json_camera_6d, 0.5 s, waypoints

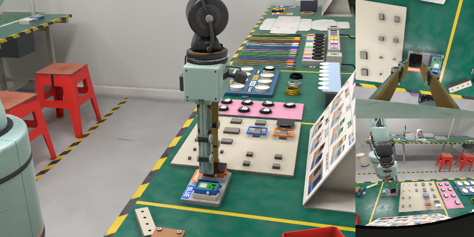R 74 95 1136, 4 93 37, -28 36 -89, 44. Camera 1371, -4 -93 -37
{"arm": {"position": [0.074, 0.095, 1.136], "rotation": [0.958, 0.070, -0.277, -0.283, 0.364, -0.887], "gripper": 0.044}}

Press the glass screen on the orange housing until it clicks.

{"arm": {"position": [0.075, 0.094, 1.135], "rotation": [0.958, 0.069, -0.277, -0.283, 0.364, -0.887], "gripper": 0.059}}
